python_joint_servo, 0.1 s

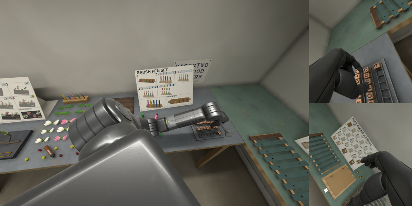R joints -7 119 22 99 109 -63 21, 444 -413 479, 0 0 -100, 100 0 0, 96, tips 15 -12 123, 21 106 124, 4 106 125, -13 107 122, -28 104 102. L joints 23 16 -25 101 12 -76 13, 516 140 97, 8 6 -99, -97 25 -6, 15, tips 15 -26 124, 15 -68 125, 7 -43 74, -10 -41 63, -21 -39 59. Torso joints 380. Base. Head 57 48. Camera 35 63 670, 36 56 -75, 83 -55 0
right.servo_j([-0.124, 2.084, 0.387, 1.724, 1.897, -1.092, 0.366])
right.gripper.move(0.096)
right.move_thumb(0.015, -0.012, 0.123)
right.move_index(0.021, 0.106, 0.124)
right.move_middle(0.004, 0.106, 0.125)
right.move_ring(-0.013, 0.107, 0.122)
right.move_little(-0.028, 0.104, 0.102)
left.servo_j([0.410, 0.275, -0.441, 1.760, 0.204, -1.326, 0.225])
left.gripper.move(0.015)
left.move_thumb(0.015, -0.026, 0.124)
left.move_index(0.015, -0.068, 0.125)
left.move_middle(0.007, -0.043, 0.074)
left.move_ring(-0.010, -0.041, 0.063)
left.move_little(-0.021, -0.039, 0.059)
torso.move(0.380)
base.move(0.000, 0.000, 0.000)
head.move(0.987, 0.845)

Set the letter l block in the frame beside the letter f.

left.servo_j([0.279, 0.348, -0.352, 1.958, 0.126, -1.455, 0.353])
left.move_thumb(0.015, -0.025, 0.124)
left.move_middle(0.007, -0.044, 0.074)
left.move_ring(-0.010, -0.041, 0.065)
left.move_little(-0.021, -0.039, 0.060)
